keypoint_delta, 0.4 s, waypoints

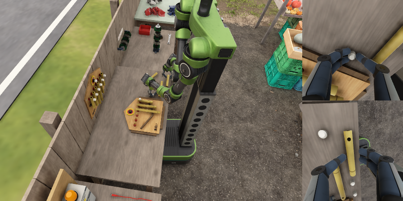R 225 1374 1368, 19 98 -3, 97 -19 -14, 30, tips 0 -25 145, 12 23 146, -12 23 146. L 75 1408 1163, 0 100 0, 96 0 28, 13, tips 0 16 145, 12 -13 147, -12 -14 146. Base. Camera 2225, 3 79 61, 100 -4 0

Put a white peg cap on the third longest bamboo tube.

R500500500495501500504499499t500499500i500500500m500500500 L500485500487500496511501503t500484492i500514494m500512495 B500500500
